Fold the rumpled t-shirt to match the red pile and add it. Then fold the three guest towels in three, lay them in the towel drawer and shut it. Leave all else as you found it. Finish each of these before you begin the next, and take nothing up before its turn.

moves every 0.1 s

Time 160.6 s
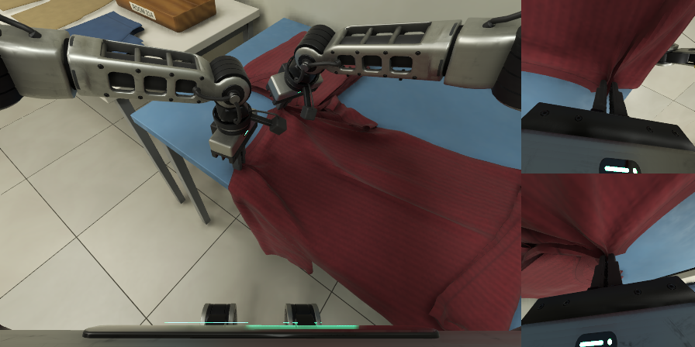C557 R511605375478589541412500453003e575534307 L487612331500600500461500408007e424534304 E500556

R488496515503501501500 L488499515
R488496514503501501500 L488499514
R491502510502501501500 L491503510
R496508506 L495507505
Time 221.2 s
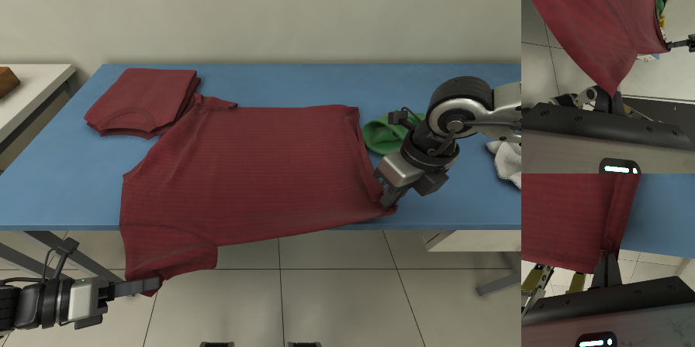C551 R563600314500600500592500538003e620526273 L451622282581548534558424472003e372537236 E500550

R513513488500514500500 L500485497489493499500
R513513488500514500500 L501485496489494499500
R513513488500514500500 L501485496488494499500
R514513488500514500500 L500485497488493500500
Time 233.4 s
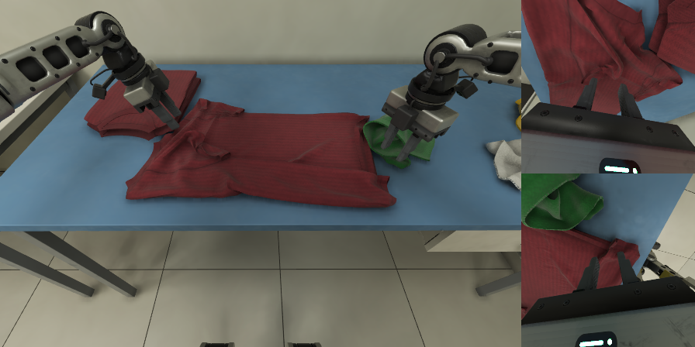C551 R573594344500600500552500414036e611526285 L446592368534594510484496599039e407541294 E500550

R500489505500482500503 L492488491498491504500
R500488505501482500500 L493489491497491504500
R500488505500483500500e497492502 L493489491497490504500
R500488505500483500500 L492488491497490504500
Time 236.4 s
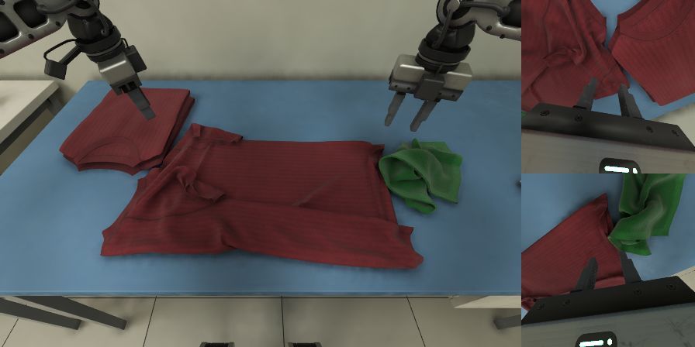C551 R573580350500600500595500467040e608521287 L437578357515599509448500586039e398532288 E500550

hold
E500505
E500517
E500526
E500524
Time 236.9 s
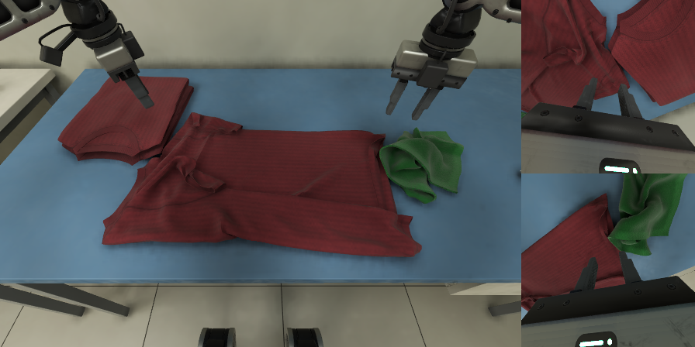C554 R573579351500600500595500467040e608520288 L438577358515599509448500586039e398531289 E500553

hold
hold
hold
hold
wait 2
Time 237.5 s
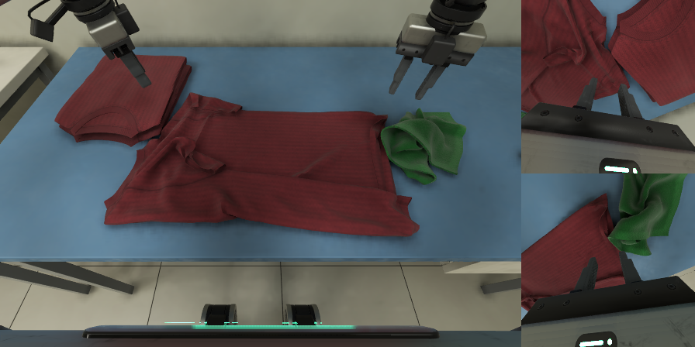C557 R573578351500600500595500467040e608519289 L438576359515599509448500586039e398530290 E500556

R501502503501499500500 L502502503501508502500
R502503506503497499500 L503505506502515504500
R502504507504497499500 L504506507503517505500
R501504506503497500500 L504506506503518505500
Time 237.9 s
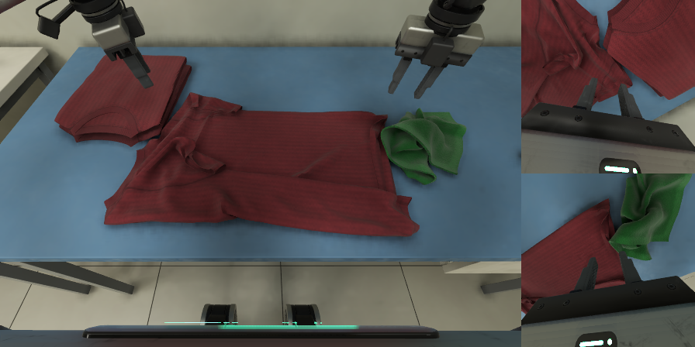C557 R573579353501600503595500470040e608519289 L439578361511599509465496594039e400530292 E500556

R502504506503497500500 L503505506503518505500
R502503507504497499500 L504505507503517504500
R502503506503497499500 L504505507503517504500
R501504506503497500500 L504506507503517505500
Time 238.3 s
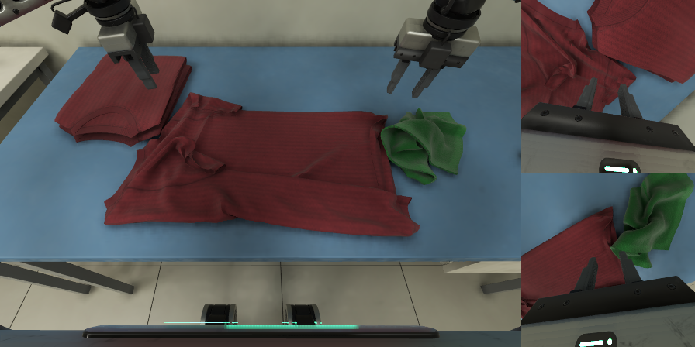C557 R574581356501600508597501475040e608520289 L440580364507599511492490599039e403531294 E500556

R502504507504497500500 L504506507503517505500
R502504507504497499500 L503506507503517505497
R501503506503497499500 L504505506503518505497
R501503506503497499500 L504505507503518504500
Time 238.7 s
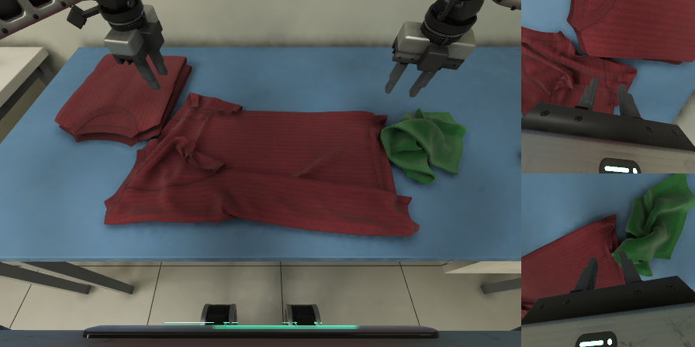C557 R575582359502599513598501480040e608521289 L442583367502599514520486597036e406531296 E500556

R502504507503498500500 L504505507502517504500
R502504507503498500500 L504505507502517505500
R502503507504497499500 L504505507503517505500
R502503506504497499500 L504505507503517504500
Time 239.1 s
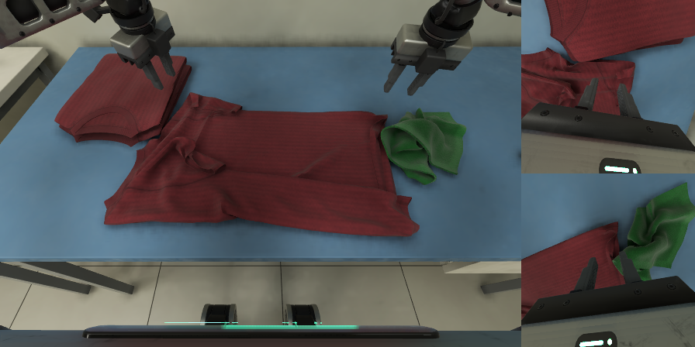C557 R575584362502598519599501484040e608522289 L444585370500599517546485587036e409532297 E500556

R502504506503497500500 L504505507503517504500
R502504507503497499500 L504505507503518505500
R501503507504497499500 L504505507503518505500
R501503506503497500500 L504505507503517504500
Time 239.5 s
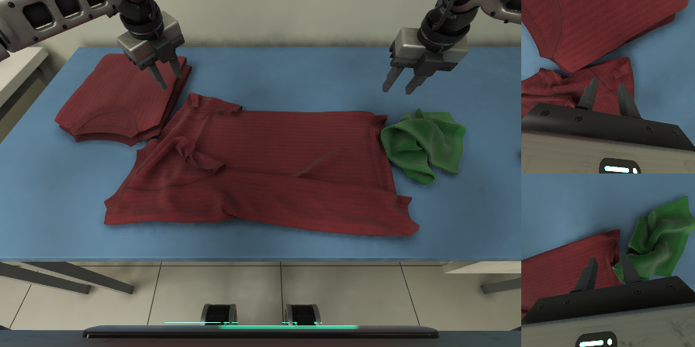C557 R576586365502597524599501488040e609523289 L445587373498598521569486571036e411532299 E500556

R502503506503497500500 L505505508503517504500
R502503507504497499500 L505506507503517505497
R502504506504497499500 L504506507503517505500
R501504506503497499500 L504505507503517504500
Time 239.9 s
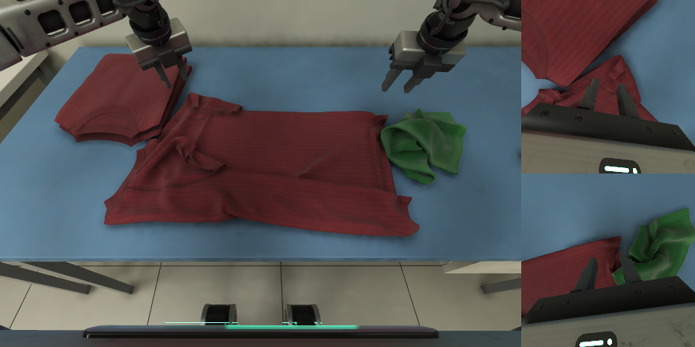C557 R577587368501596529600501493040e609524288 L447590377497597526586490549033e413533300 E500556

R502504506503497499500 L505505507503517504500
R502503506503497500500 L505505507503518505500
R502503507503497500500 L504505507503518505500
R501503507504497499500 L504505507503517504500
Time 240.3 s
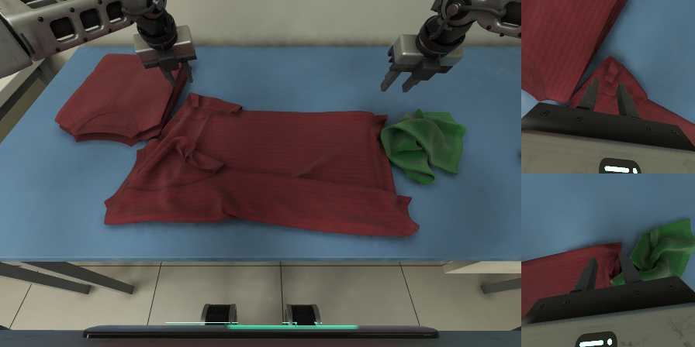C557 R578589371500594533600501498040e609525289 L449592380498595531597495523033e415534300 E500556

R501503506504497499500 L505505507503517504500
R502503505503498500500 L505504507503516504500
R501502504502499500500 L503503504501510503500
hold
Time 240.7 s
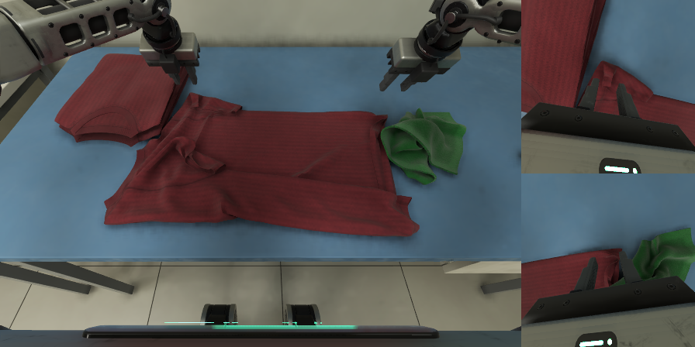C557 R578590373500593538600500501040e609526288 L451594382500594534600500501033e417535301 E500556

R500500500 L500500500
hold
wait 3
R500500499 L500500499
hold
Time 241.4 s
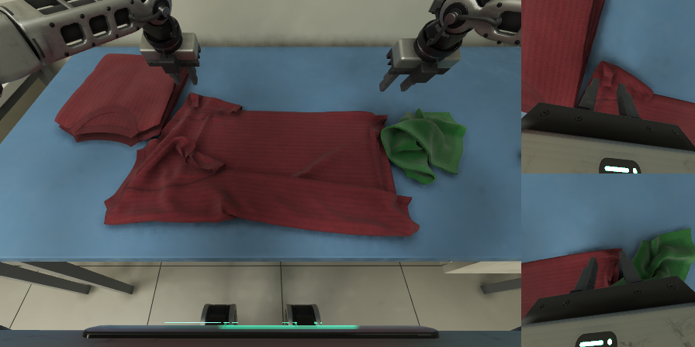C557 R578590373500593538600500501040e609526288 L451594382500594534600500501033e417535301 E500556

hold
R500500500 L500500500
hold
L501501490498500500500
L502503473495500500500
L502504461492500500500
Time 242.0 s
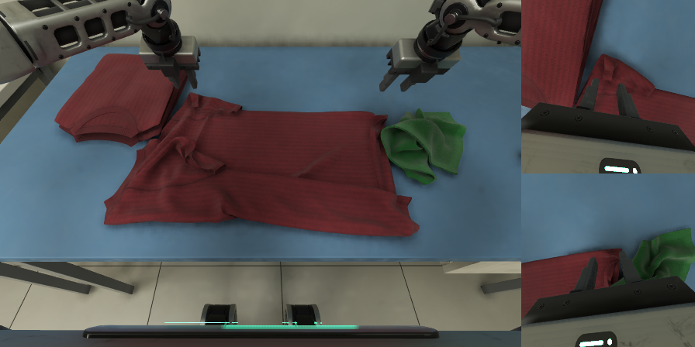C557 R578590373500593538600500501040e609526288 L452594377500595530600500501033e413535299 E500556

L502504458491500500500
L503505458490500500500
L503505457490500500500e486498492
L503504457490500500500e487498492
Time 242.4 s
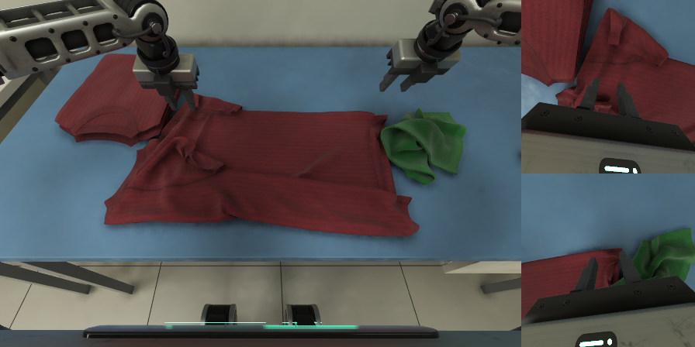C557 R578590373500593538600500501040e609526288 L453597358500598517600500501033e406535295 E500556

L503504457490500500500e486498491
L503505457490500500500
L503504458490500500500
L503502468493500500500
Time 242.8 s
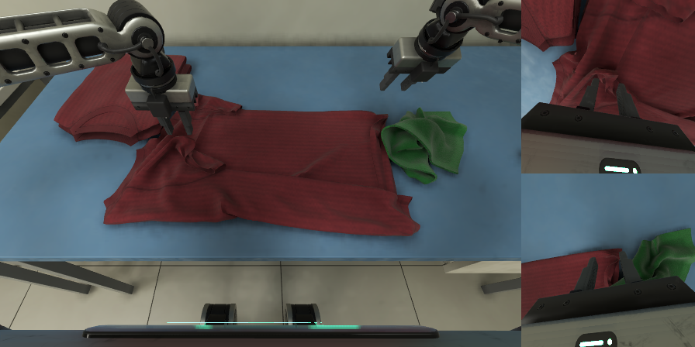C557 R578589373500593538600500501040e609526288 L455598339500600503600500501033e400534291 E500556

L502501484496500500500
hold
hold
hold
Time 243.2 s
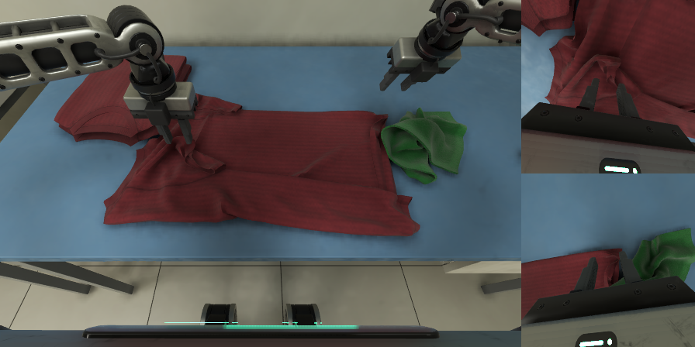C557 R578590373500593538600500501040e609526288 L455598335500600500600500501033e399534290 E500556

L501509500
L503518499
L503522498
L503521498
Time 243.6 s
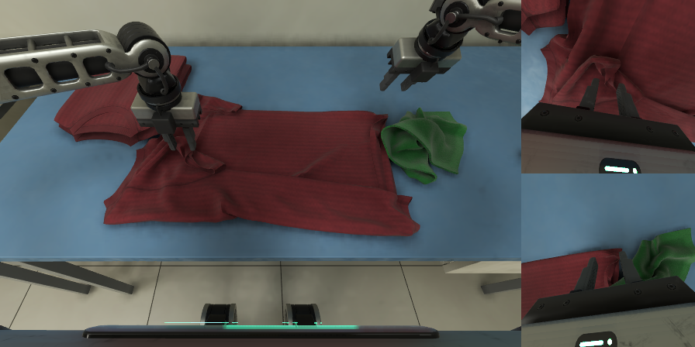C557 R578590373500593538600500501040e609526288 L456603335500600500600500501033e400537291 E500556

L502522498
L503520498
L502512499
hold
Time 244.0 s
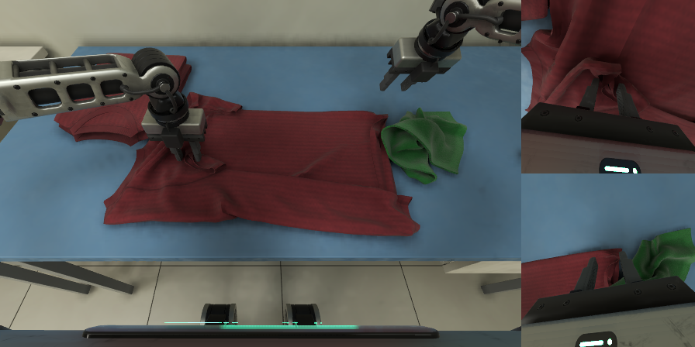C557 R578590373500593538600500501040e609526288 L457612334500600500600500501033e402541291 E500556

hold
hold
L500500500500500500490
L500500500500500500490
L500500500500500500494
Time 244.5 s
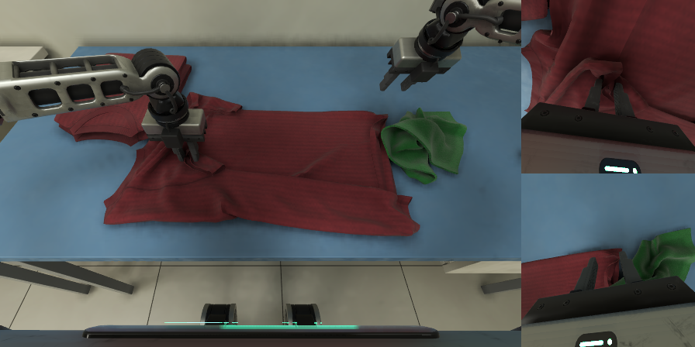C557 R578590373500593538600500501040e609526288 L457612334500600500600500501023e402541291 E500556

hold
hold
hold
L500500500500500500492
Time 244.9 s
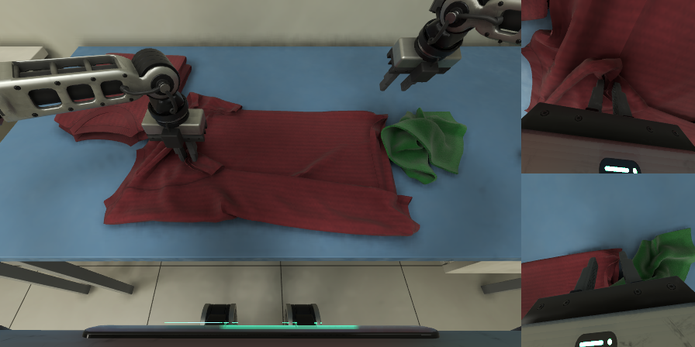C557 R578590373500593538600500501040e609526288 L457612334500600500600500501007e402541291 E500556

L500500500500500500492
L500500500500500500495
hold
hold
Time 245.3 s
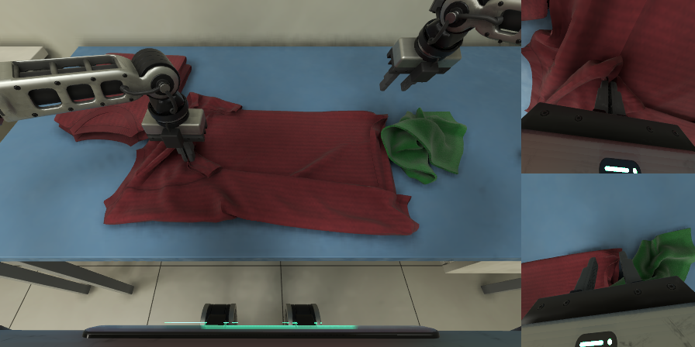C557 R578590373500593538600500501040e609526288 L457612334500600500600500501003e402541291 E500556

hold
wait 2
L503493504498500500500
L506486508495500500500
L507483510494500500500
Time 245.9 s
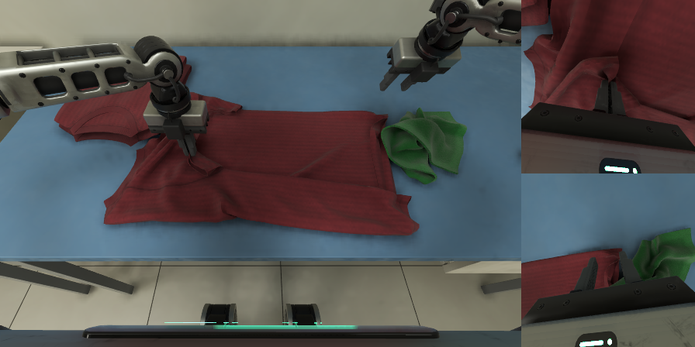C557 R578590373500593538600500501040e609526288 L459608336500600495600500501003e404540293 E500556

L507484511494500500500
L508491514494504500500
L510499517493508501500
L510503518493509501500
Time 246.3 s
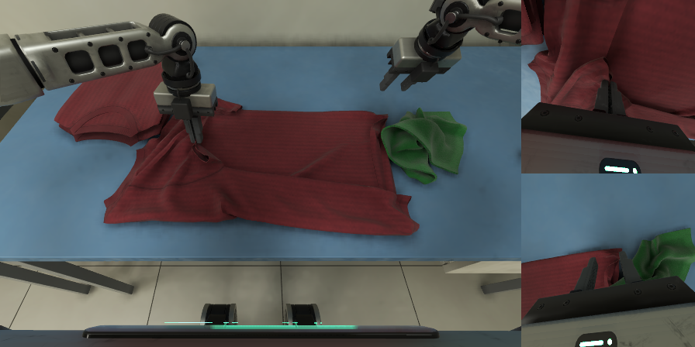C557 R578590373500593538600500501040e609526288 L463605343499599484600500493003e413539299 E500556

L510504517493508501500
L508507512494507501500
L505511509496506501500
L504513508496504500500
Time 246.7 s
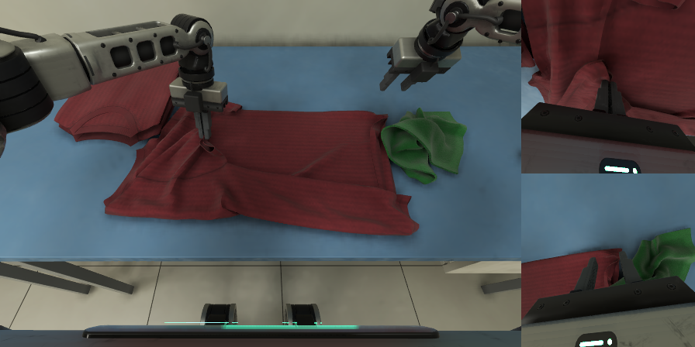C557 R578590373500593538600500501040e609526288 L466609348496597476599500484003e426541303 E500556

L504512507496504500513
L503507505498503501500
hold
hold
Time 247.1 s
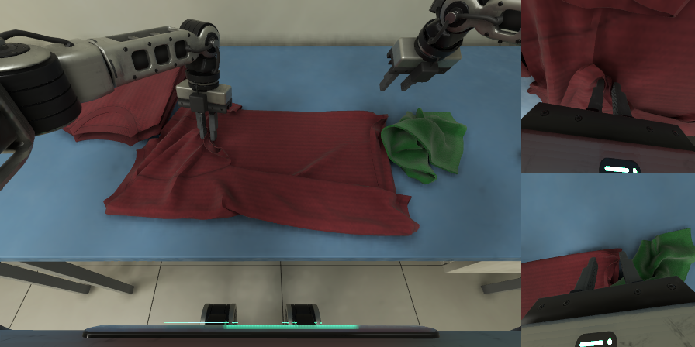C557 R578590373500593538600500501040e609526288 L467611350494596473598500480016e433543305 E500556

L499500500500500500516
L500500500
L500497500
L499485503502500499500
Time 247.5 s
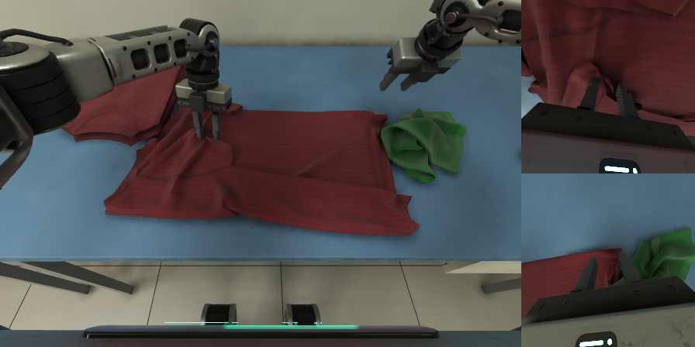C557 R578590373500593538600500501040e609526288 L467610350495596473598500480032e433543305 E500556

L497473507505499499500
L494477514509497499500
L491488520512496499500
L489494523514495498500
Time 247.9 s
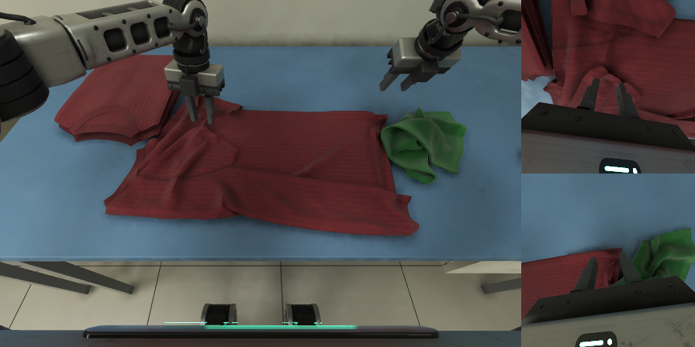C557 R578590373500593538600500501040e609526288 L463602357497599488599501485032e427538304 E500556

L489494524515495498500
L488493523515495498500
L489493523514495498500
L488493523514495499500
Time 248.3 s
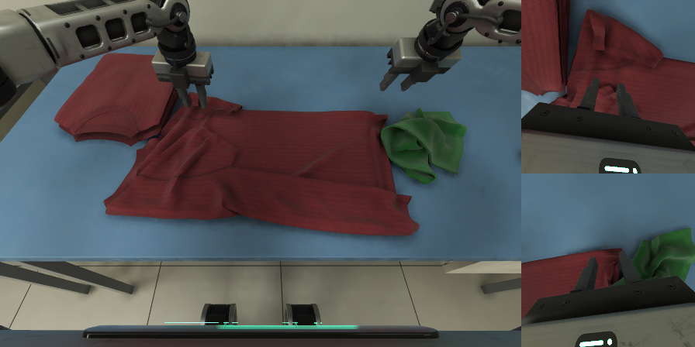C557 R578590373500593538600500501040e609526288 L458599367500600510600501493032e420536302 E500556

L488493523514494499500
L488493523514494498500
L490493522514495498500
L494496513509497499500
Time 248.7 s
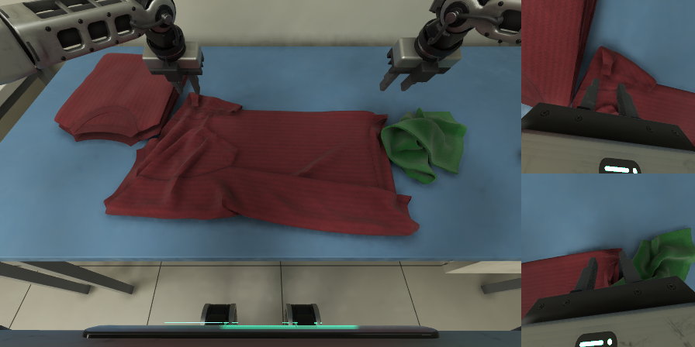C557 R578590373500593538600500501040e609526288 L453596377500595530600500501032e415535300 E500556

L498499504
hold
hold
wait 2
R484499494497505501500 L495499487498493499500
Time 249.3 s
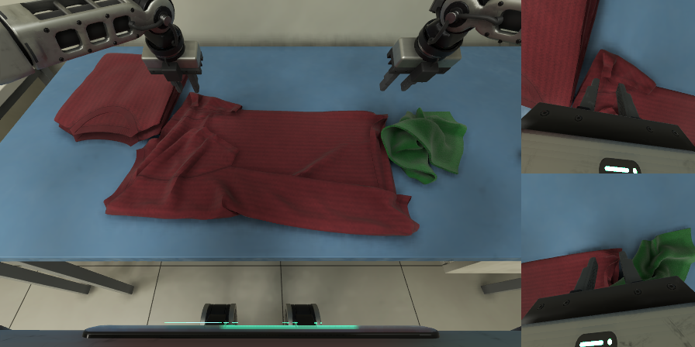C557 R578590372500593537600500500040e609526288 L453596376499595530600500503032e414535300 E500556

R468498488494511502500e488493511 L490498475496486499500
R461496486494513502500e485491513 L487497470495483498500
R462497486494513502497 L488498470495483498500
R462497486494513502500 L489498470495483498500e482495489
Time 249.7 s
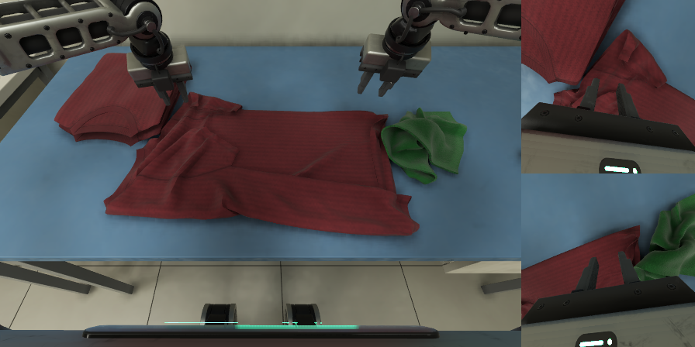C557 R561588366503596528598502480037e603523293 L448595363495597523596498528032e406534295 E500556

R462497487494513502500 L489497470495483498500e483495489
R462497486493513502500 L488498470495483498500e484497489
R462497486493513502500 L488499470494484498500e484499488
R462496487494513502500 L489498471495484498500e485498488
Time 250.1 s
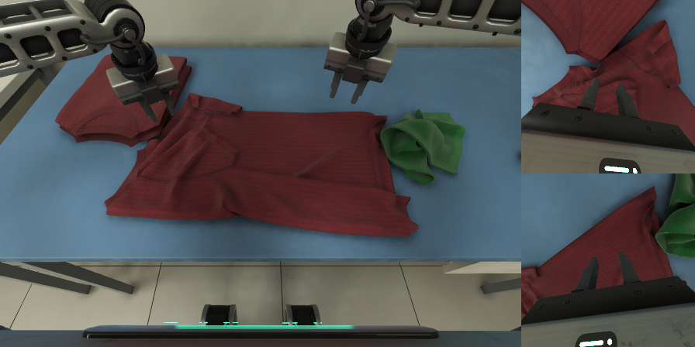C557 R544588359505598517592502461037e593522300 L443595350494599515585498552032e398533290 E500556

R462497486494513502497 L489497470495483498500
R462497486494513502500 L489497470495483498500
R463498485494513502500 L489499471495484499500
R464504477496513502500 L491503472496484498500
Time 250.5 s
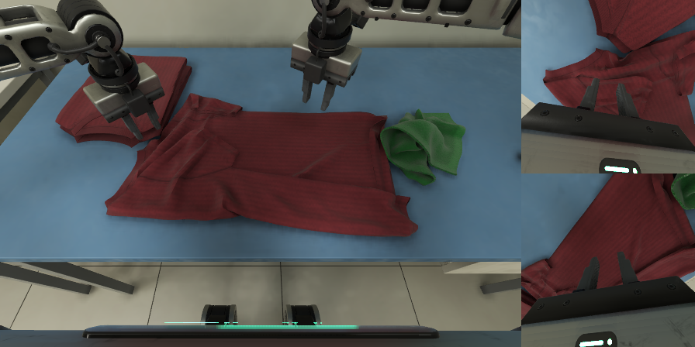C557 R527587352505600508582500443034e582521305 L438594336494600507569500572032e391533283 E500556

R466512469498513502500 L493507474498483498500
R467515465499513502500 L494509475499483498500
R468514465499514502500 L493510475499483498500
R467514465498514502500 L493510475499483499500
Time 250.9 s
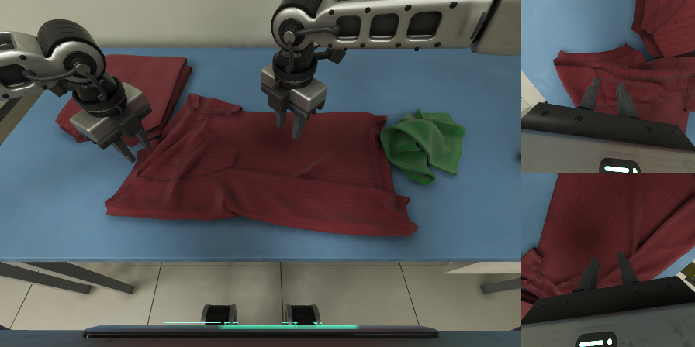C557 R513593337504600505568501427034e577524307 L435598325495600504547499588032e385534276 E500556

R466514465498514501500 L494509475499483499500
R467514465499514501500 L494509475499484498500
R467514465499514502500 L493509475499484498500
R467515465499514502500 L493510475498483498500
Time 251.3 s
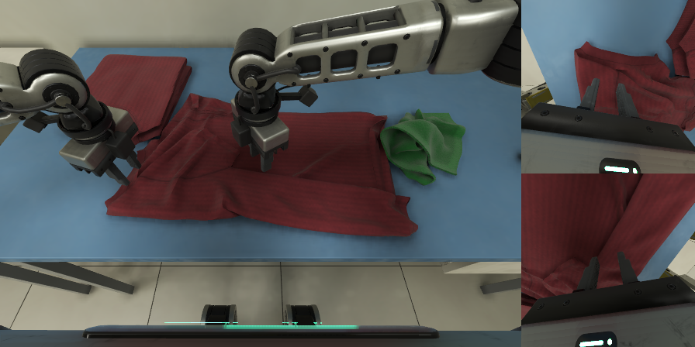C557 R500599323503600503553501415034e568527309 L433602315497600502527499596032e381535268 E500556

R467514466499514502500 L493510475498483498500
R466514466498514502500 L493509475499483498500
R469514468498513502500 L494510477499485498500
R481517480499508501500 L497514486500491499500
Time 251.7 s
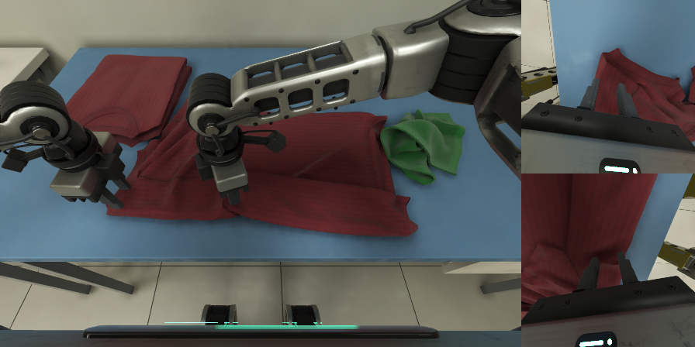C557 R485606306500600500533500406034e556533309 L430607304500600500499500600032e377536259 E500556

R494521494 L499518495
R500523500 L500519500
R501520500e497509499 L500518501
R500512500e498503500 L500511500e501502503
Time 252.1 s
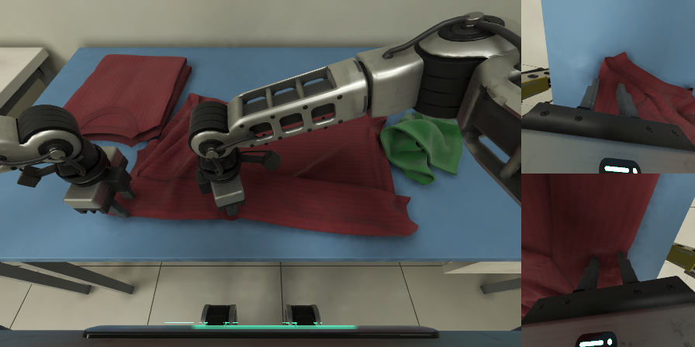C557 R484615305500600500532499405034e553537309 L430615303500600500499500600032e377538259 E500556

L500503500e501498503
hold
hold
R501501501501500500489 L500501500500500500489
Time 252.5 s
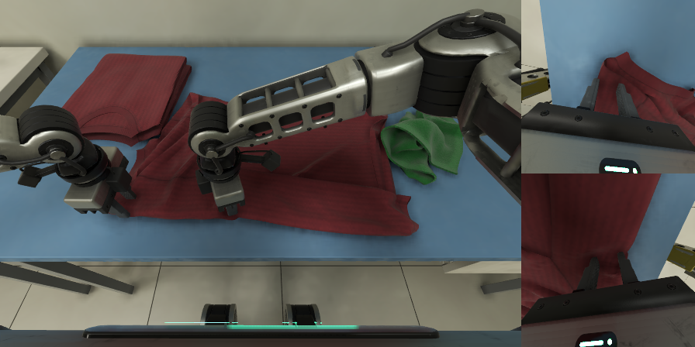C557 R484614306500600500532500405032e552537309 L430614303500600500499500600032e377537259 E500556

hold
R500502501500500500500
hold
hold
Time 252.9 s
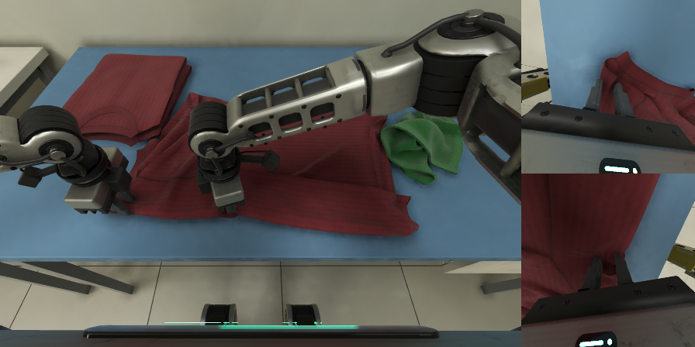C557 R484614306500600500532500405023e552537309 L430614303500600500499500600021e377537259 E500556

R501501501500500500490 L500500500499500500490
R501501501500500500490
R501501501501500500497 L500501501500500500497
hold
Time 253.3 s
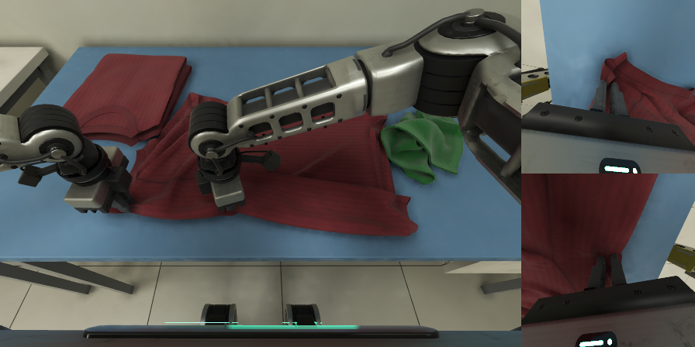C557 R484614306501600500532500405011e552537309 L430614303500600500499500600008e377537260 E500556

hold
R500502501500500500489 L500501500500500500492
hold
hold
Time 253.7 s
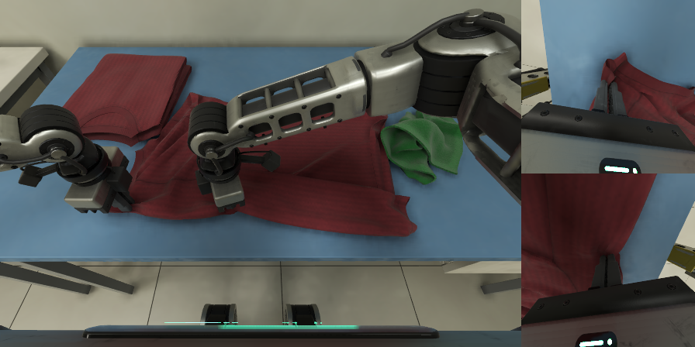C557 R484614306501600500532500405002e552537309 L430614303500600500499500600005e377537260 E500556

R500499500 L499499499
R500496499 L499495499
R501496499 L500495500
hold
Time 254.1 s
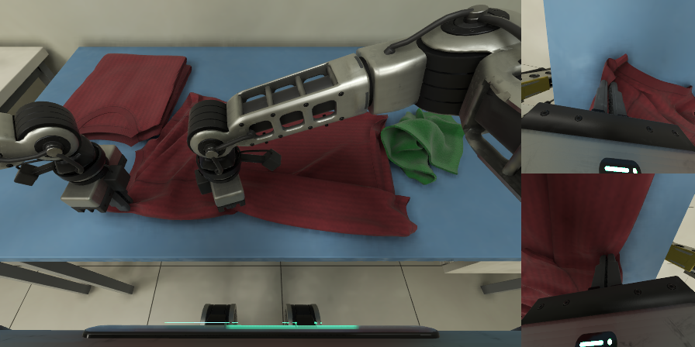C557 R484613305501600500532500405002e553536309 L430613303500600500499500600005e377537259 E500556

hold
hold
R500496496 L500496495
R500493491 L500493491
R500492489 L500492490
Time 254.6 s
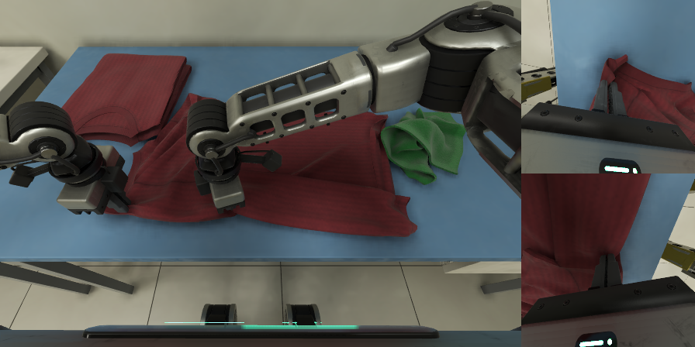C557 R484612303500600500532500405002e553535309 L430611301500600500499500600005e376536257 E500556

R500493491 L501493491
R500496495 L501495494
hold
L500500500
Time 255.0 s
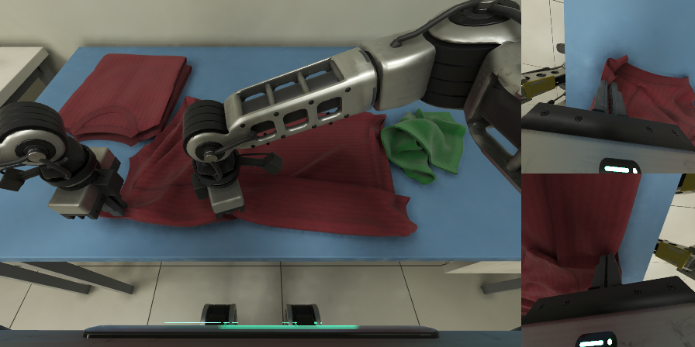C557 R484610301501600500532500405002e553534309 L430609298500600500499500600005e375535256 E500556

hold
hold
hold
R499500495500497500500 L499504500
R498501490500494500500 L498509499
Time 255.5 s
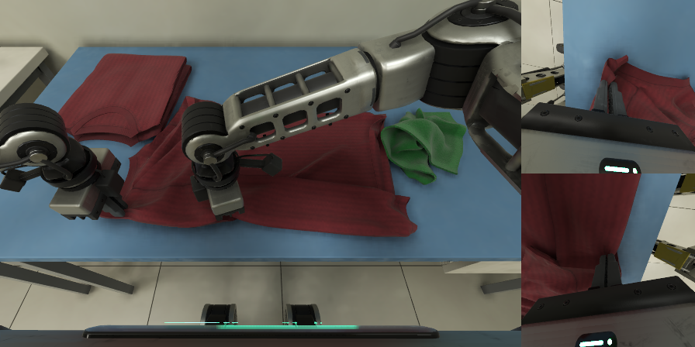C557 R484610299501600500535500406002e553534309 L430610298500600500499500600005e375535256 E500556

R497501488500493500500 L498510498
R497501489500493500500 L498509499
R499504489500492500500
R500506489500492500500 L499502500
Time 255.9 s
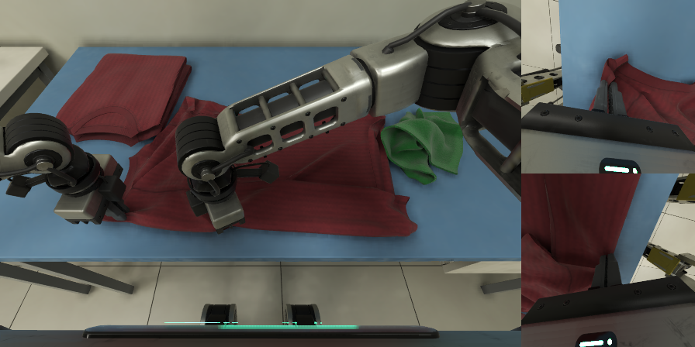C557 R484611295501600500544500410002e551535309 L430613298500600500499500600005e376536255 E500556

R500507488500491500500
R500507489499491500500
R500504494
hold
